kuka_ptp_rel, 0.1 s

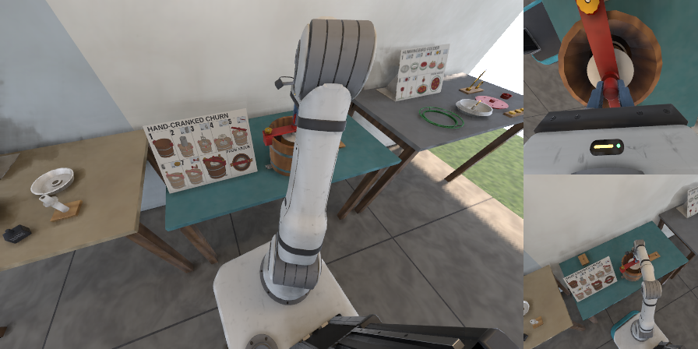R joints 33 21 90 0 69 72, 509 -291 998, 0 0 -100, 96 -26 0, 25. Torso joints 387. Base. Camera -7 117 1413, 57 -27 -77, -43 -90 0

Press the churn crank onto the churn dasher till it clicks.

PTP_REL {A1 0.00, A2 0.05, A3 0.08, A4 0.00, A5 -0.13, A6 0.00}
GRIP(1.2)
